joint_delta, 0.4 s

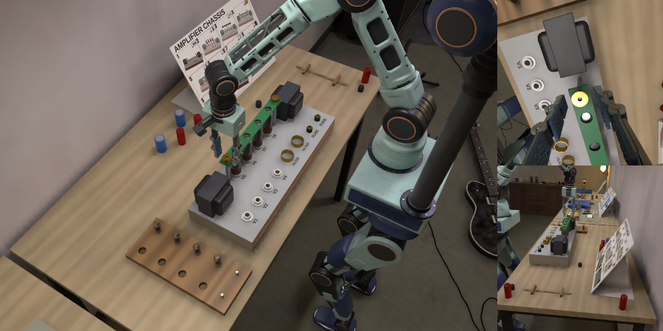R joints 2 29 41 106 -24 54 -40, 433 235 1028, 0 -1 -100, 100 1 0, 46. Torso joints 415. Base. Camera -54 912 2040, 32 -52 -79, -85 -52 0

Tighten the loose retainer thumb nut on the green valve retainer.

R579545616500413531088500 B500500500
